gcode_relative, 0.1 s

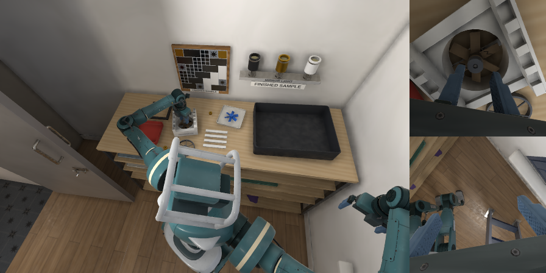R 362 -441 283, 0 0 -100, 0 -100 0, 110. L 375 482 78, 0 0 -100, 4 -100 0, 37. Base. Camera -67 -175 1055, 37 41 -84, 66 -75 -7

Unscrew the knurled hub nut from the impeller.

T2 G91 G1 X0.5 Y0.3 Z-0.2 A0.2 B0.1 C-0.2 S37.4
